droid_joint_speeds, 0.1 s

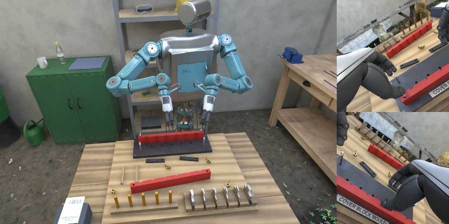R joints 42 56 -52 138 28 -93 79, 409 -227 1027, 5 7 -100, 97 -23 4, 41, tips 15 19 125, 21 74 125, 4 74 125. L joints 51 11 -60 108 25 -84 64, 445 -63 1026, -6 -30 -95, -98 22 -1, 40, tips 15 -19 125, 21 -75 125, 5 -74 125. Torso joints 395. Base. Camera 1318 -455 1716, -81 19 -56, 25 97 -3

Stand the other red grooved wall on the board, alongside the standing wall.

[-0.01, 0.03, 0.02, -0.05, 0.03, 0.08, -0.03, 0.58, 0.000, 0.000, 0.000, 0.000, 0.000, 0.000, 0.000, 0.000, 0.000, 0.02, -0.04, -0.01, -0.08, 0.01, 0.02, -0.02, 0.58, 0.000, 0.000, 0.000, 0.000, 0.000, 0.000, 0.000, 0.000, 0.000, 0.000, 0.105, -0.067, -0.17]
